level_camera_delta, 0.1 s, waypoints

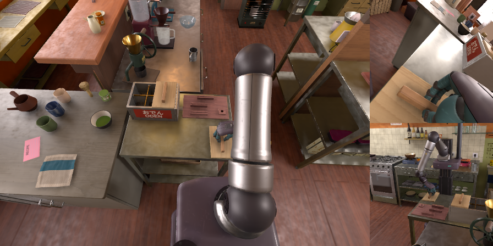R 196 820 405, 0 100 0, -100 0 5, 12, tips 15 31 124, 24 57 126, 6 58 125, -10 40 62, -21 39 55. Camera 849, 0 85 53, 100 0 0

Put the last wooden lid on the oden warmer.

R500483500500500500488t501515495i498491497m500495498r500500497l500501498
